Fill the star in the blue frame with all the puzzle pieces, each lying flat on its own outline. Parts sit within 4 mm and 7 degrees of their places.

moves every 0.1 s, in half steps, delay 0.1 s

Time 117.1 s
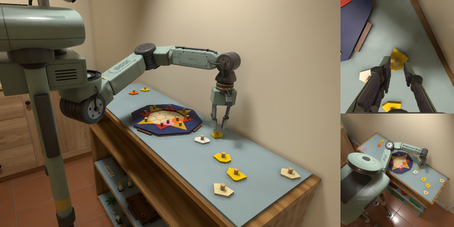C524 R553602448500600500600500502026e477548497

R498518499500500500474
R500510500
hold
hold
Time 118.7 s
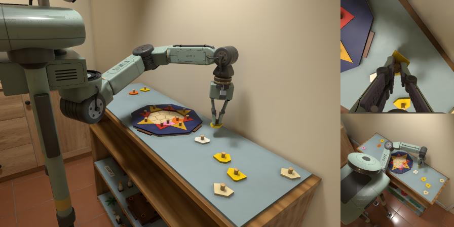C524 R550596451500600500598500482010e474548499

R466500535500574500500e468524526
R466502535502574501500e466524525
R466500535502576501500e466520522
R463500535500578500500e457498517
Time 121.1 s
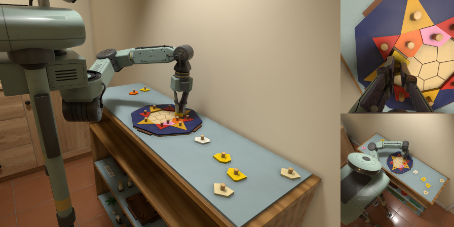C524 R515602485500600500406500466010e431558514

hold
hold
R503500500500498500500
R503502500500496500500
R503506500
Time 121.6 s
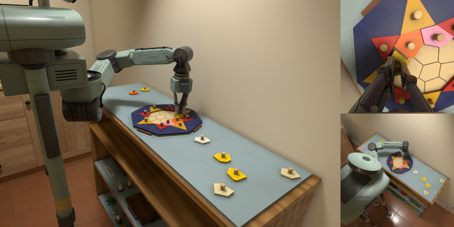C524 R515603485500600500406500466010e431558514

R502510501
R503510500
R504508495500502500500
R504506495
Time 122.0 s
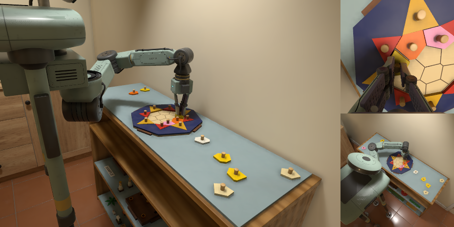C524 R516604485500600500407500464010e432559514

R503506500
hold
hold
R500500500500500500511
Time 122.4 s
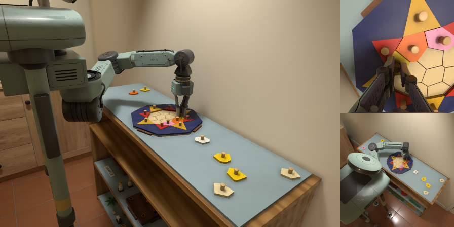C524 R516605485500600500406500465010e432559514

hold
hold
hold
hold
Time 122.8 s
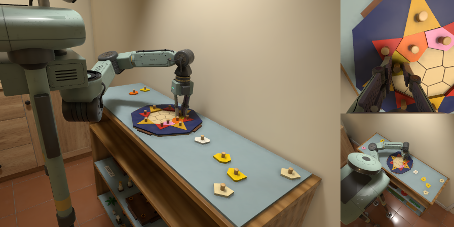C524 R516605485500600500406500465022e432559514

R500488500e500486497
R500472500
R494460505500498500500
R484460511500494500504
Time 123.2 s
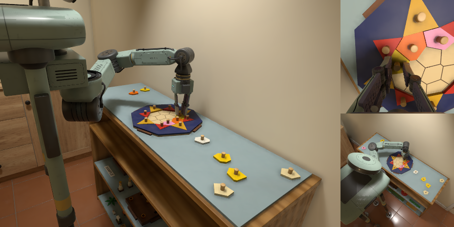C524 R516602485500600500406500465021e432557514

R466466525500486500500
R446474537500480500500e433478492
R426486551500474500500e402462480
R409496564500468500500e388474475
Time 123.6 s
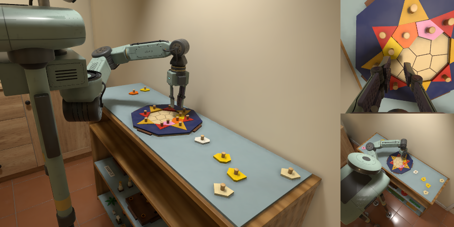C524 R509595490500600500410500457026e424554513

R400500572499462502500e387498474
R400500572499462502500e395512473
R400500572499462502500e401512468
R397500572500462500500e406512461
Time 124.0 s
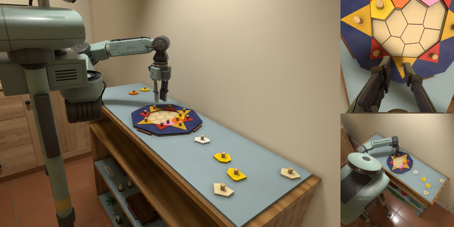C524 R489595504500600500424500435026e401552507

R398500571502464501500e418512460
R397500572500464503500e422486448
R400500572499464502500e434470445
R400500572502462501500e442484451
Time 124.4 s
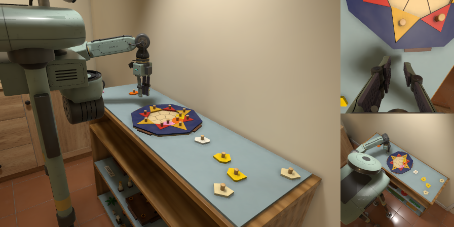C524 R467595520501600500445500417026e381553498

R399500574502462501500e449500458
R399502574502462501500e458508466
R397500572502462501500e466506469
R401500570502464501500e474504475
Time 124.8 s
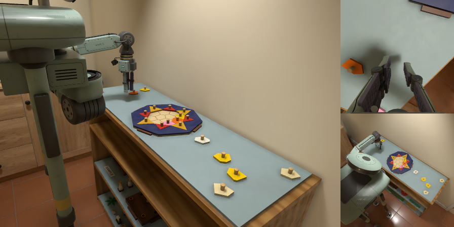C524 R445595535500600500470500405026e370552488

R400500572500464500500e482502481
R399500574500462500500e487502487
R400502572500462503500e493502492
R400500572502462501500e498502499
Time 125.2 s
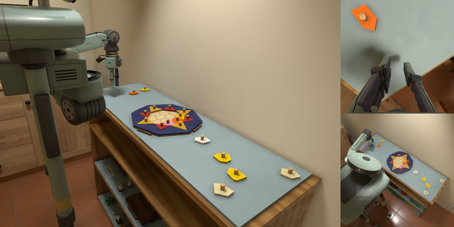C524 R427595549501600499493499400026e366553484

R413500562502468501500e504502505
R428500551502474501500e507500508
R452502536502482501500
R472504524502490501500
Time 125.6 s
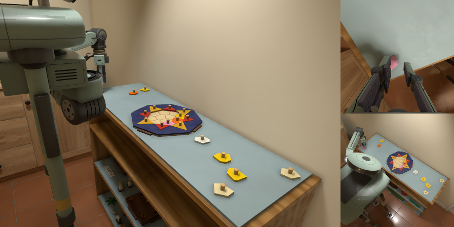C524 R405595564501600499521499402026e366553485

R487504513502494501500
R496502505
hold
hold
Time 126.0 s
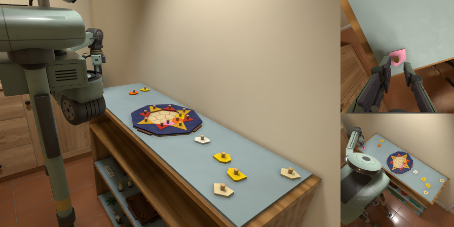C524 R400595567501600500527499404026e367554486

R502516501500498500500
R502534501500496500500
R500546500500496500500
R500544500500496500500e491516496
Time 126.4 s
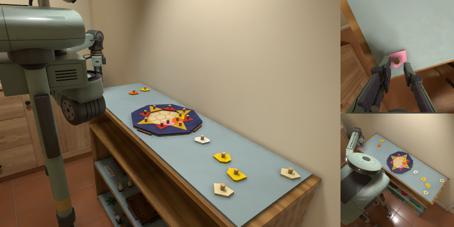C524 R401599567501600500528500404026e366556486

R500532500
R500520500500500500474
R498510499
R500504500
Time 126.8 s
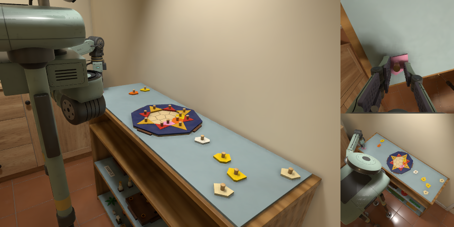C524 R401606567500600500530500405025e365558486

R500502500
hold
hold
hold
